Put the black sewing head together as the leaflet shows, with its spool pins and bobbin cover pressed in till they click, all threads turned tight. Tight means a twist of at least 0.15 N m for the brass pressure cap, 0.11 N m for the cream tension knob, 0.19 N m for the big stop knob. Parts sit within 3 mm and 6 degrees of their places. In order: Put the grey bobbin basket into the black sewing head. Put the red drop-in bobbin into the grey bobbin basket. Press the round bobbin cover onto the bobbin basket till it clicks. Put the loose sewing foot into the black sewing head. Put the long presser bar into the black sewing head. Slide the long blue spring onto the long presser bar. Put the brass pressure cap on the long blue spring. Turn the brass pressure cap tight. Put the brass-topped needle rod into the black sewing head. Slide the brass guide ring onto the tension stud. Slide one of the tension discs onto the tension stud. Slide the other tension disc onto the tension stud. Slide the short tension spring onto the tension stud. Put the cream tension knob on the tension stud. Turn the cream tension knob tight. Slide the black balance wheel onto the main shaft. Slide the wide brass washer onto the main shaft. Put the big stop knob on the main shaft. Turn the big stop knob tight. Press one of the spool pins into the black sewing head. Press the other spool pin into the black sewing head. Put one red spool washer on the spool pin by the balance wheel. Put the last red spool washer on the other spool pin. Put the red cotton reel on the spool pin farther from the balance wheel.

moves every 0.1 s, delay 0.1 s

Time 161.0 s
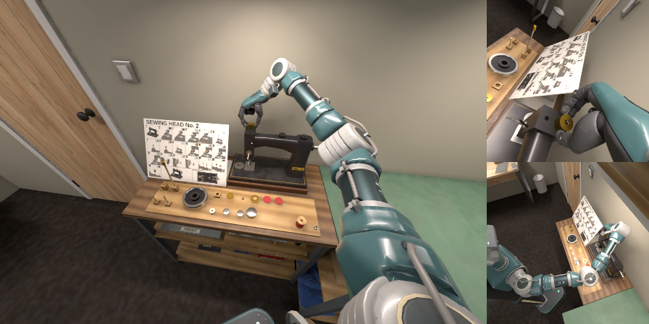C544 R508590400502600499401502513026t515526625i524567625m506567625r490540566l479539560e557560328 E479544

R499499498500492500500t500499500i500495500m500495500
Ri500495500m500494500
R500500498500502499500i500495500m500500499
R501500498500512499500t500503500i500499500m500498499
R501500498500523500500t500511498i499497499m500495498r500501498l500501499e528509492
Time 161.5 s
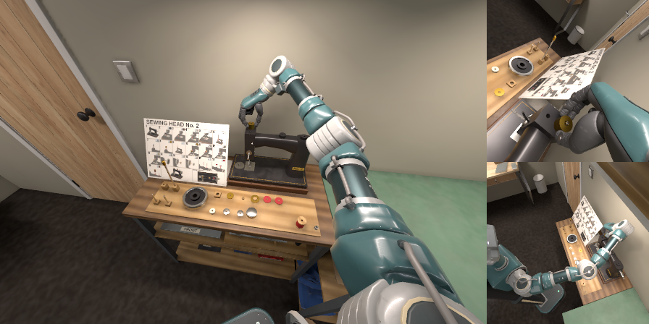C544 R508589400502600499400502503023t515524625i524561626m506563626r490540567l479539560e557560328 E479544

R501499498501535500500t501517495i499494497m500491497r500500497l500500497
R500499498501542500500t502518495i498492497m500490496r500500497l501500497
R499499498501540500500t503518495i498490496m499488495r500500497l501500497
R499498498500532501500t503519494i498489496m499487494r500500497l501501497
R499498498500519501500r500500497
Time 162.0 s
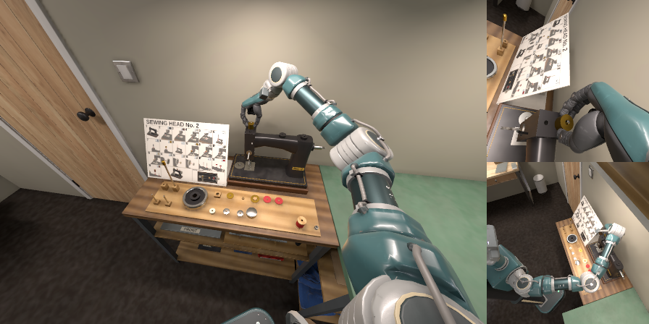C544 R508590401502600499420502560019t514528624i524561625m506563626r490540562l479539556e572563323 E479544

Rr500500497l500500498
Rt504519494m499487495r500500497l500500498
hold
R500498498500501499500t504522493i498488496m499486494r500501498l500501498
R500498498500507500500t504525491i498487495m500484493
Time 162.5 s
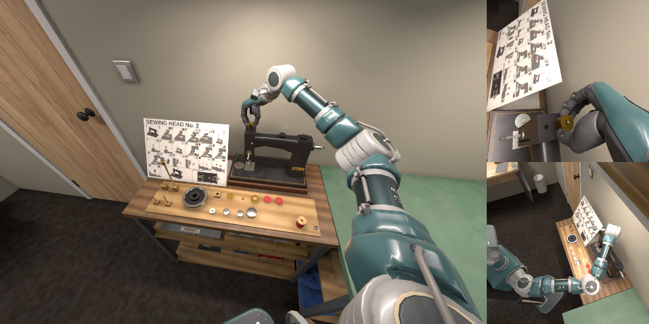C544 R508590401501600498427502568019t514528624i524561625m505563626r491540558l479540553e573563322 E479544

R500498499500513500500
R500498499500517500500t504526491i497487495r499501499l500501499
R500498498501518500500
R500498498501518500500
R501498498500517500500t505526491r500501499e500494501
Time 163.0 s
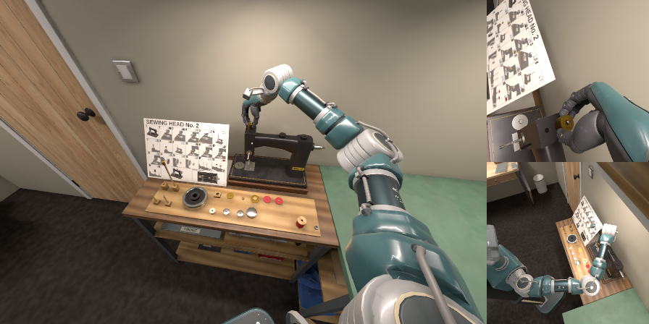C544 R508590401501600499446501584019t514528624i524560625m507563626r490541557l478541551e574563321 E479544

R501498499500517500500
R501498498500518500500
R501498498500518500500
R501498498500518499500
R501498498500517499500
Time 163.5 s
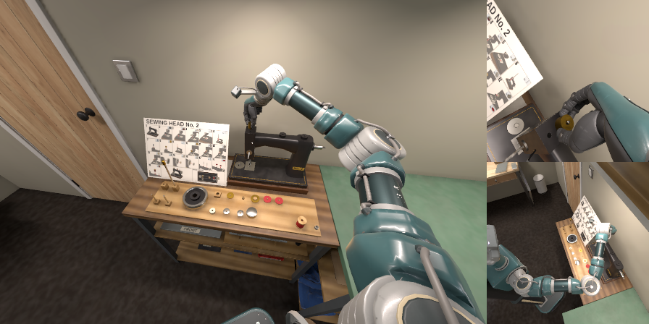C544 R508589401501600499473501596018t515528624i524560625m507563626r490542556l478542551e573561322 E479544

R501498498500516500500
R501498498500511500500
hold
hold
R502499498500507499500t506525491m498483492r500501500
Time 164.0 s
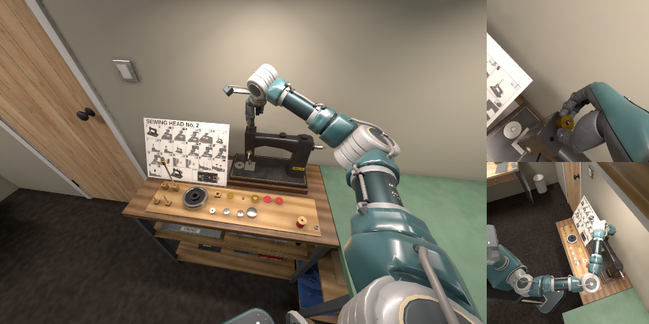C544 R508589401501600499491501600018t514529624i524560625m507564626r490542556l478542551e571561323 E479544

R502499498500514500500
R502498498500518500500
R502498498500518500500
R502498498499518499500
R502498497499518499500
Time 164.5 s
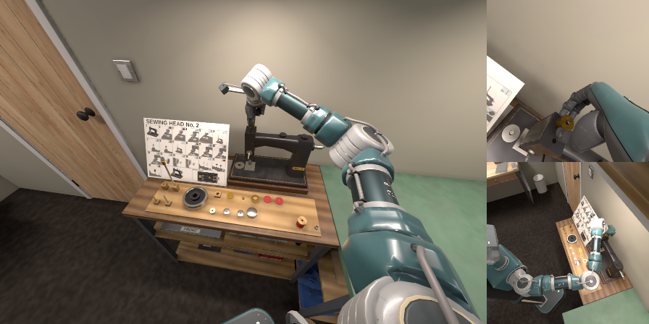C544 R508589401500600499515501599018t516529624i524560625m505563626r490543556l478542551e567560325 E479544

R502498497500518499500
R502499497500518500500
R503499497500519500500
R503499497499519499500
R502499497499519499500e482494505
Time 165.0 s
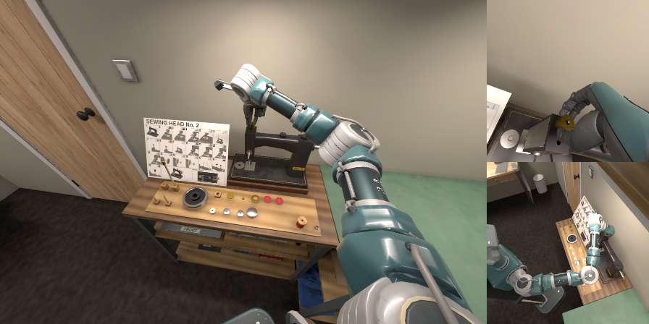C544 R509589401500600500544500590017t514529624i525559625m505564626r490543556l478542551e560560327 E479544

R502499497499517499500
R502499497500512499500
hold
hold
hold
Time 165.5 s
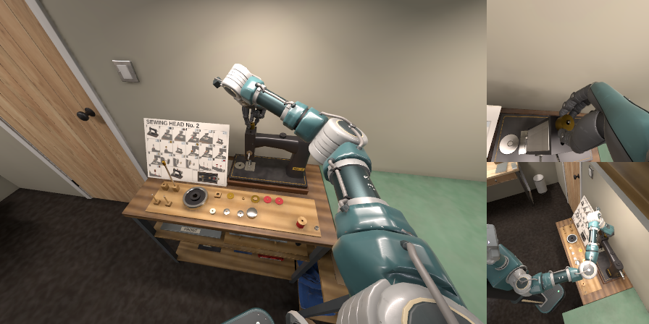C544 R509589401501600500560500580018t513529624i525560625m505563626r490543556l478542551e556559328 E479544

R502498497t507519494i497490496m501487494
Rt502507499i499496499m500495499
Rt499500500i500501500m499501500
Rt499499500m499501500
Rt500499500i500501500m500502500
R500500498t500498500i500501500m500503500
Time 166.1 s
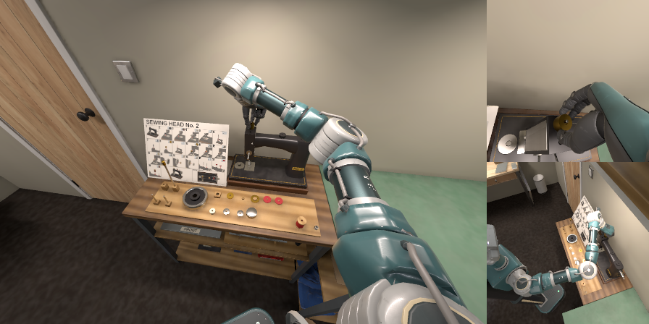C544 R509589401501600499561500579023t513526624i525563626m505565626r490543556l478542551e556559328 E479544

Rt500495499i499506499m500506499r500499501l500499501
Rt501495499i499508499m501505499r500498504l501497503
Rt502498500i499506500r500499503l500498505
Rt502501501r500499507
R499499498500498500500l500500502
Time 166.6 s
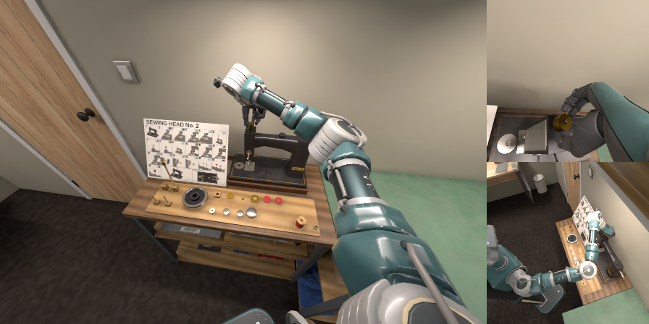C544 R509589401501600499561500579034t514522624i524571625m506570625r490541561l478539555e556559328 E479544

R499499498500488500500i500499500l501500502
R500499498500477500500r500500502
R501499498500465500500l500500502
R500499499500456500500r500500501l500500502
R499499499499452500500
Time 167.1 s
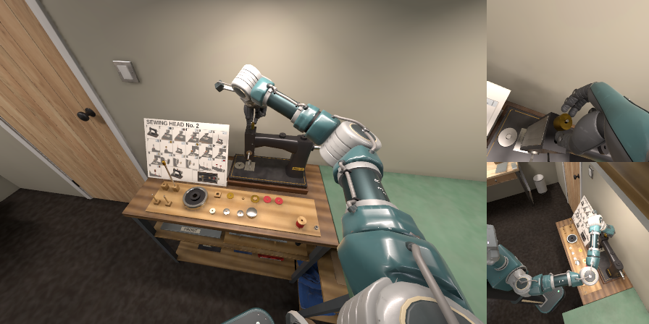C544 R509589401502600499519501598032t515523625i524570625m506570625r490540566l479539558e566561325 E479544

R499499499500453501500t500504500i500498500m501498500l500500501e526503489
R499499498500459501500t500506500i500495500m501495500
R499499498501468501500
R498499499500481500500t500505500i500495500m500495500
R499499499500493500500t500500499i500495500m500495500
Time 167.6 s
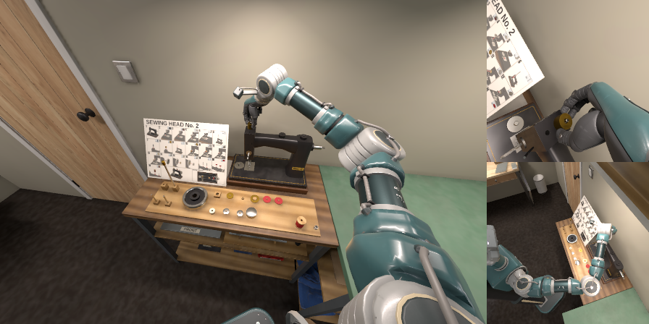C544 R508589401502600499458502591023t515528625i524566625m507566625r490540566l478539559e574562322 E479544

Ri499500500m500498500
Rt501510498i499498499m500498499r500500499
Rt502518495i499494498m499495497r500500497l501501498
Rt502520495i499492498m499493497
Ri499491498m499492497r500500497l501501497
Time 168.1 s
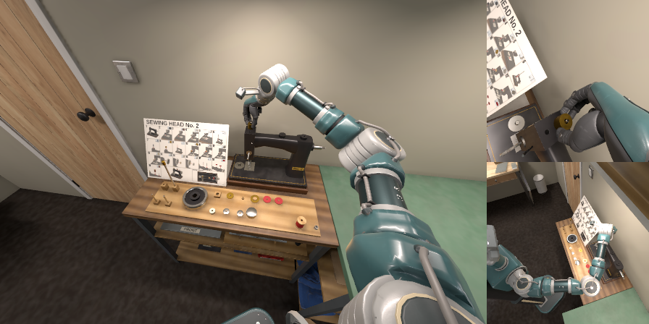C544 R509589401501600499457502590020t516529624i524564625m506564625r490541563l479540558e574562322 E479544

Rr500500497
R499499499500502500500t501523492i498489497m500489496l500500498
R499499499500513500500t502527490i498488496m500488495r500500497l500500498
R500499499500523500500t502528489i498487495m500487494l500500498
R500499499500524500500r500501497l500501498
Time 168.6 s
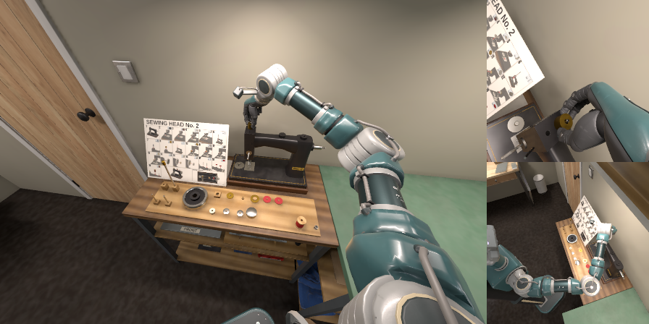C544 R508589401501600498472502596019t513530624i524563625m506564625r490540559l479540554e573562322 E479544

R500499499501519500500t506528489l500501498
R501499499501515500500
R501499499500514499500t510528490m499485494r499501498l500501498
R501499499500514499500
R500499499500513500500t511528490r499501499
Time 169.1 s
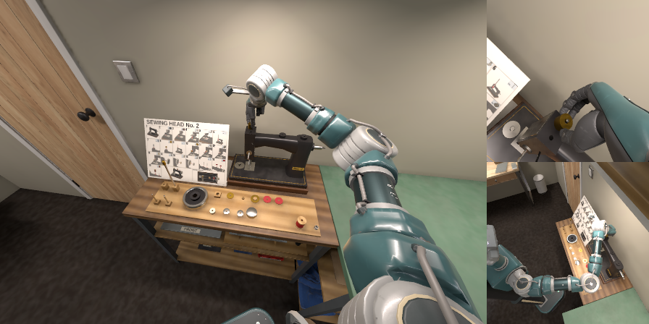C544 R509589401501600499500501600018t509531624i525562625m507564625r490542556l478542551e570561324 E479544

R500499499500513500500e493496503
R500499499500514500500t514528490r500501500
R500499499500514500500
R499499499500514500500t514528489i496487495
R500499499500514499500
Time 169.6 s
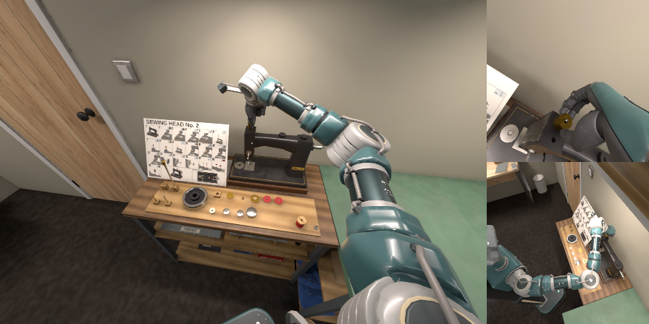C544 R509589401501600499523501597018t509530624i525563625m507563625r490543556l478542551e566560326 E479544

R500499498500513500500t515529489
R501499498500509500500
hold
hold
Rt512529488i498484495m499493496
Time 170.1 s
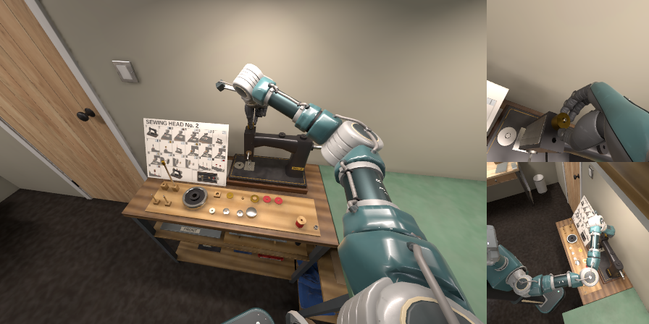C544 R509589401501600499535501594017t513530624i524564625m506559624r490543556l478542551e563560326 E479544

R496499499500501500500
R496499499500504500500
R496499500501508500500
R496499500501510500500
R496499500500511500500
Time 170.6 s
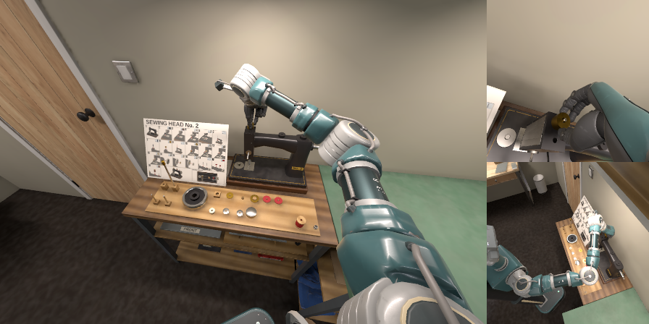C544 R509589401501600499544500590016t512531624i525564625m505559623r490543556l478542551e561560327 E479544

R496500500500511500500
R496500500500511500500t515528488i496484494m500493497
R497500500500511500500
R497499500500511500500
Rt518529488i496484494
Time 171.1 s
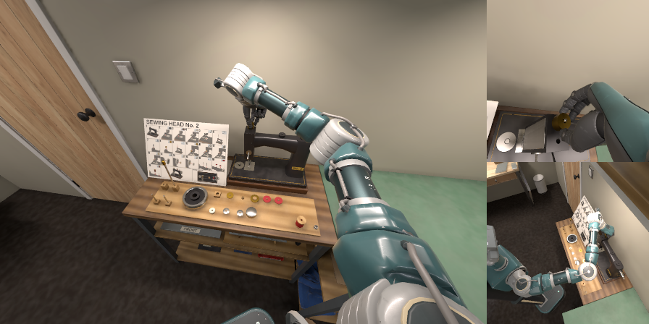C544 R509589401502600498560500580015t510531624i525563625m506559623r490543556l478542551e555559329 E479544

R496499500501503501500
Ri497483494m500496499
hold
Rt514522493i498487496m500498500
Rt505507499i499496499m500499500
Rt500499500i500501500m500501500
Rm500502500
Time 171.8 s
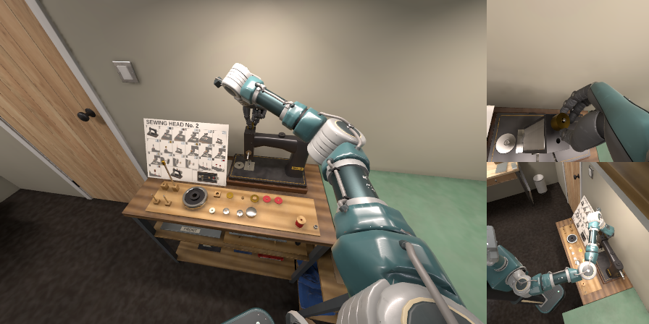C544 R509589401501600499563500578015t509530624i524564625m505557623r490543556l478542551e555559329 E479544

Rt502499500i500502500m500503500
Rt503499500i500503500m500503500
R496499498500499500500t504495500i500506500m500506500r500499501l500499501
Rt506494500m501509501r500498504
Rt506495500i500502500m501510502l501498505
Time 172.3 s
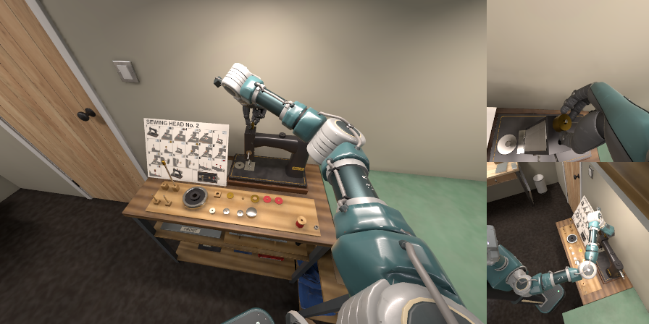C544 R509589401501600499563500578026t511525624i524569625m505564623r490542557l478541551e555559329 E479544

Rt503499500r500499507l500499503
R500499498500498500500m500502501l501499505
R500500498500488500500m500499500r500500504l500499504
R499500499500476500500r500500502l501499504e521499495
R500499499500464500500l500500502
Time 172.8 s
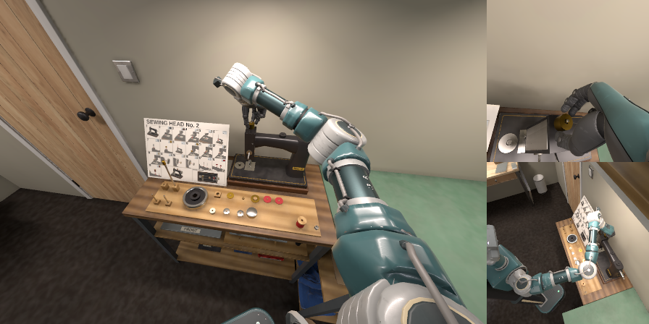C544 R509589401501600499553500585033t515523624i524570625m506571625r490540565l478539558e559559327 E479544

R499498498500456500500r500500501
R499499498500451500500
R499500498500452500500t500502500i500498500m500498500
R499499498500458501500t500504500i500496500m500496500
R498499498500467501500i500496500m500496500
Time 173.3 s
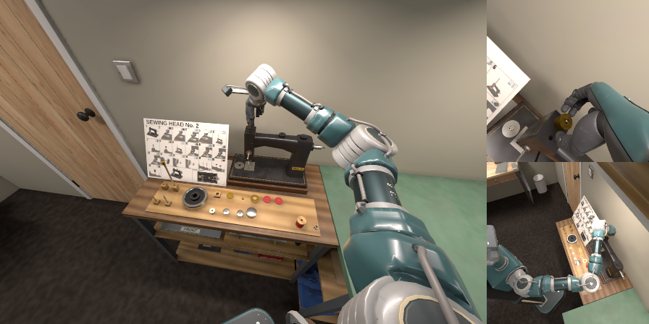C544 R508589401502600499479502598030t515524624i524569625m506570625r490540566l478539559e572562322 E479544

R499498499500481501500t500503500i500495500m500496500
Rt500503500i500495500m500496500
Rt500503500i500495500m500496500
Rt500499500i499500500m501500500
Rt500507499i499497499m500497499r500500499l501500499
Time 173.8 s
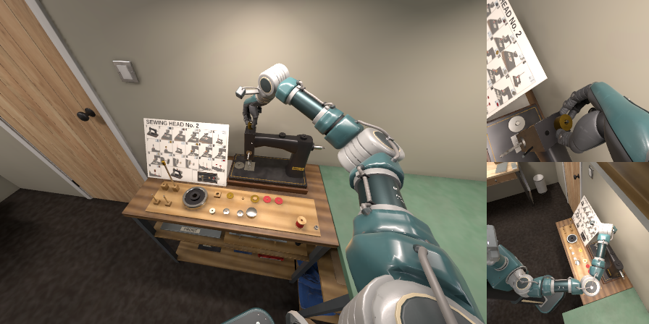C544 R508589401501600498457502590022t515527624i524564626m507565625r490540566l479539559e574562322 E479544

Rt501515496i498493497m500494497r500500497l501500497
Rt502520494i498490497m499491496
Rm499491496r500500497l501500497
Rt502519494i499489497m499490496r500500497
Rl500500498
R499500499500507500500t502524492i498487496m500488496r500500497l500500498
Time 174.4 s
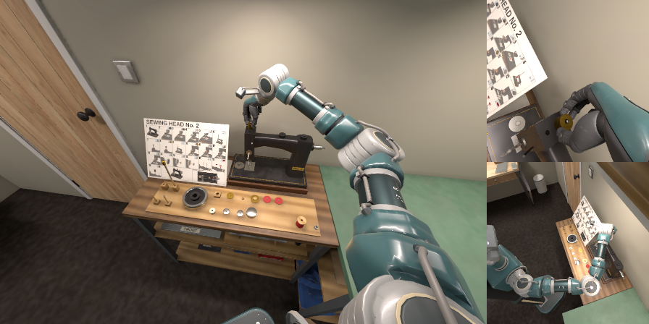C544 R508589401501600498457502590019t515529624i524562625m505564625r490540561l479539555e574562322 E479544

R499500498500519500500t502525491i497487495m500488495l500500498e497495502
R500500498501525499500t503526490i497486495m500487495r500501497l500501498
R500500499501521499500l500501498
R501500499500516500500
R501500499500514500500t510526491i498488496m499485494r500501498l500501499
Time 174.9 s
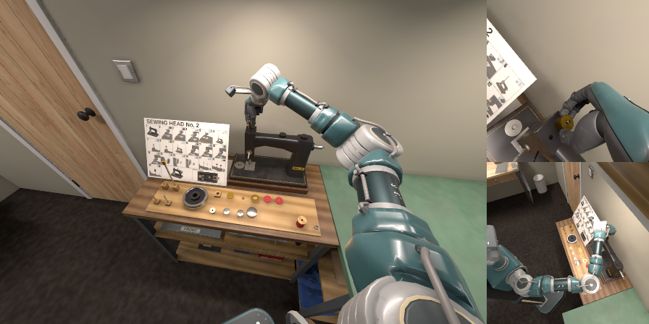C544 R508589401501600499487501599018t510530623i524561625m507565626r490541558l479540552e572560323 E479544

R502500499500514500500
R502500499500514500500
R502500499500514500500t510526491m499483493r499501499l500501499
R502500499500514499500
R502500499500515499500
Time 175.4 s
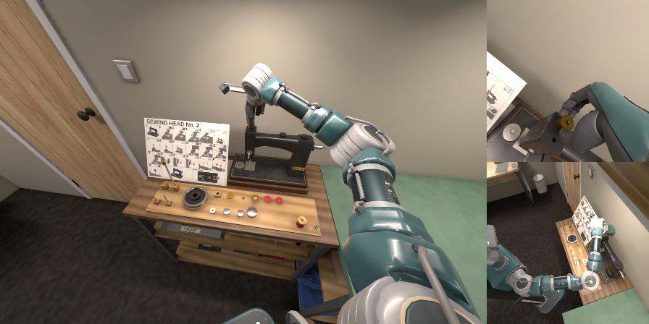C544 R508589401501600499511501599017t510530623i525560625m506565626r490542556l478542551e568560325 E479544

R502500499500515500500
R502500499500514500500t513526490r500501500
R502500498500514500500
R502500498500512499500
Rt514526490i496488495m499484492
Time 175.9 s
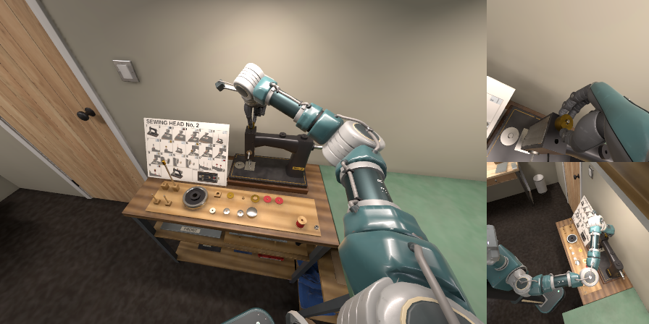C544 R509588401501600499533501594017t510530623i525560625m506564626r490543556l478542550e564559326 E479544

hold
Rt515526490
hold
R502500498500503500500
R502500498500507500500t516526490i496487495
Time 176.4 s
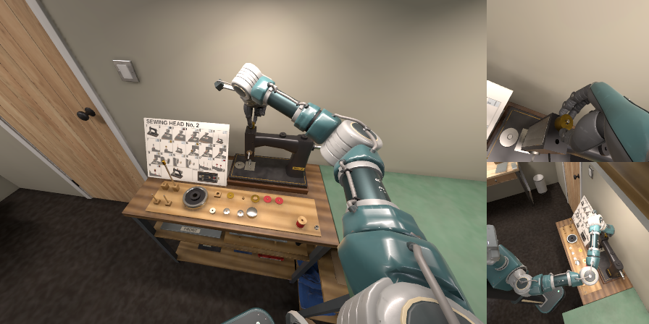C544 R509588401501600499535501594017t511530623i525561625m506564625r490543556l478542550e563559326 E479544

R502500498500511500500
R502500498500513500500
R502500498500513499500
R503500496499512499500t493521492i498488496m500485494
R503498493499511500500t489508497
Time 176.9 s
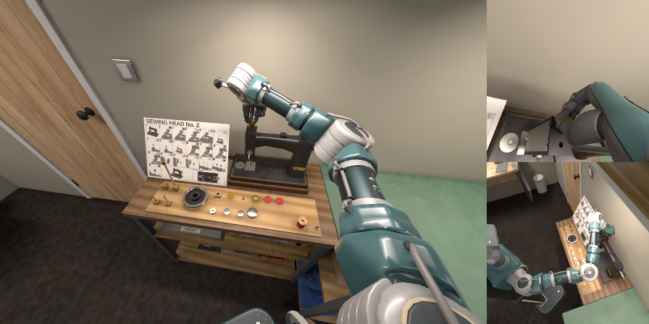C544 R509589401501600499552500585000t529550617i523557624m506560624r490543556l478542550e559559326 E479544

R501498493499511500500i499490497e490496502
R501499493500509500500t489506498i498488496m500487495
Rm499486495
R501500492499502499500t490507497
Rt490508497i497488495m499485494
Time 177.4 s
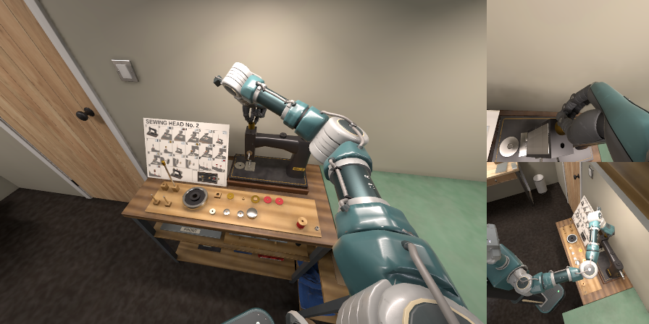C544 R509589401500600500562500578000t529550618i524556625m506561625r490543556l478542550e556558327 E479544

Ri497487495
hold
R501500492t491504498i498490496m498487494r500500501l500500501
Rt490492503i500500499m499496497r500499502l501499503
Rt490477506i501511500m499506499r500499505l501497507
Rt489473507i501514501m500509500r500498505l501498507
Rt485468507i500514501m500509500
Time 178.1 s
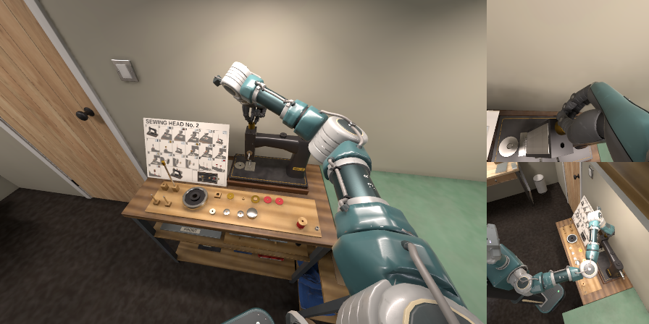C544 R509588401501600500562499578000t529549617i524562625m506564625r490542560l479540555e556558327 E479544

Rt481466507i500506501m500505501r500500502l500500502
Rt479465505i500501500m500501500r500500502l500500501
Rt488485501r500500502
R499501501500493500500t500504500r500500502l501500501
R498500500500482500500t504511500r500500502
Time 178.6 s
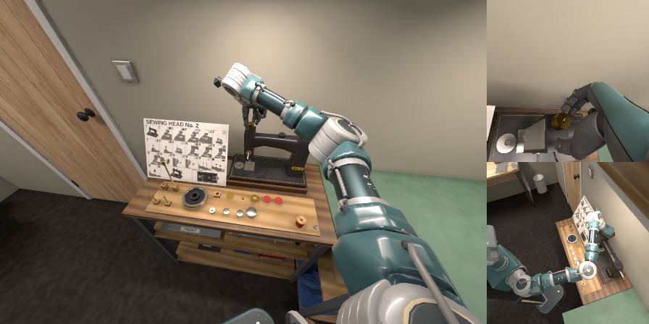C544 R509589401501600499562500578044t510511624i524570626m506571625r490541564l478539559e556558328 E479544

R499499498500469500500t505510500
R500498498500459500500r500499501
R500498498500453500500r500499501
R499499499500451501500e530502488
R499499499500455501500t500505500i500495500m500495500
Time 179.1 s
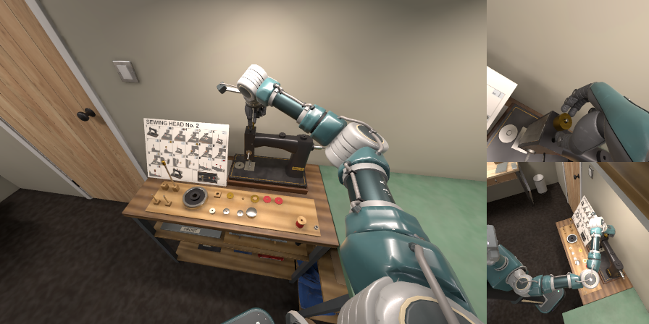C544 R509589401502600499503501600033t515523625i524570625m506570625r490540566l479539560e570561324 E479544

R499499499500462501500t500506500
R499499499500474500500t500506500i500494500m500495500
R499498499501487500500t500505500i500494500m500495500
Rt500500499i500494500m500495500
Rt500503499i499498499m500499499
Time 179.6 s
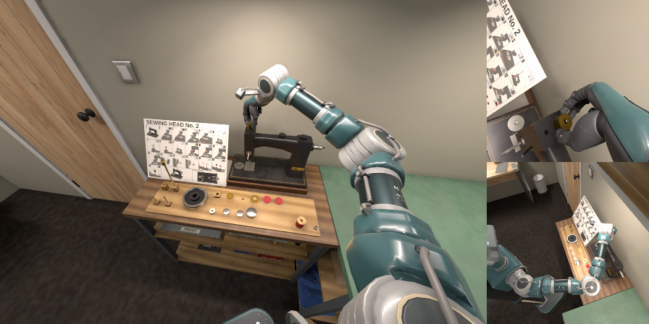C544 R509590401502600499456502590022t515527625i524564626m506564626r490540566l479539560e574561322 E479544

Rt500511497i499495498m500497498r500500499l500500499
Rt501519495i498492497m500494497r500500497l500500497
Rt502524493i498489497m500491497
Rt502522493r500500497l501500497
Rm499491496r500500497
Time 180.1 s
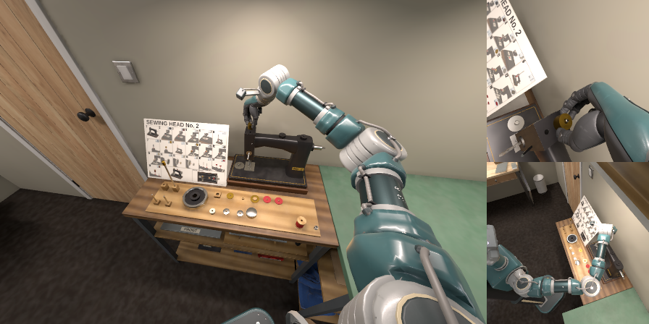C544 R509590401501600499457501590019t516529624i524564626m507563625r490540563l479539557e574562322 E479544

Ri498488496l501501498
R499499498500502500500t502525491i498487495m499490495r500500497l500500498
R499499498500513500500t502527490i498486495m500489495l500500498
R500499498500524500500t502528489i498486495r500501497l500500498
R500498498500524500500l500501498
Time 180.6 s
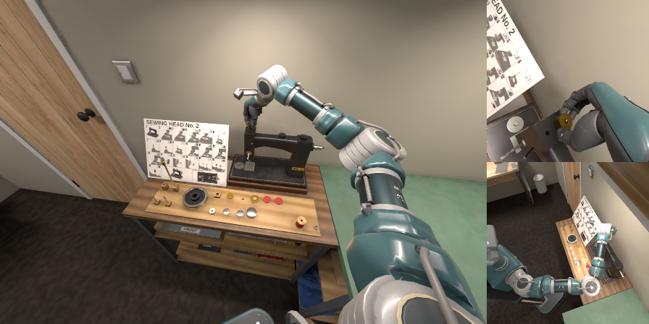C544 R509590401501600499472501596018t513530624i525563625m506563625r490540559l479540553e573561322 E479544

R500498499500518500500t506527490i497486495m499488495r500501498l500501498
R500498499500515500500
R501498499500514500500t510527490m499486494r500501499l500501499
R501498499500514500500
R501498499500514499500t513527490r499501499
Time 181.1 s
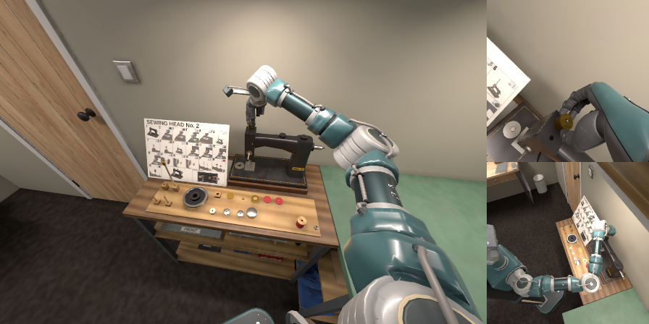C544 R509590401500600499499501600017t508530624i525562625m505563625r490542557l478541551e571561323 E479544

R501498498500514499500
R501498499500514499500
R501498499500514500500t513527489r500501500
R500498498500514500500i496485495m500489496e490496504
R500498498500514500500
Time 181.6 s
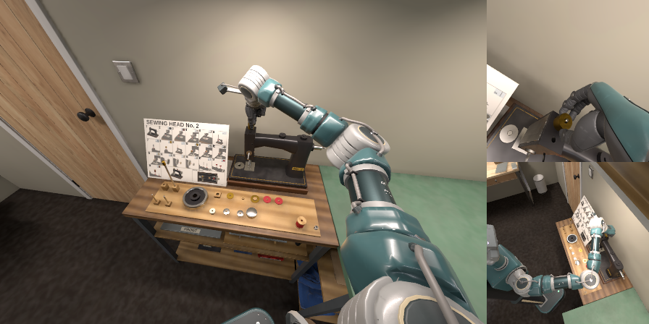C544 R509590401501600499523501597017t511531624i525563625m505561624r490542556l478542551e566560325 E479544

R499498498500513500500t514527490i496484494
R498499499500508500500
hold
hold
R498499499500505500500t516527489i495483493m501492496
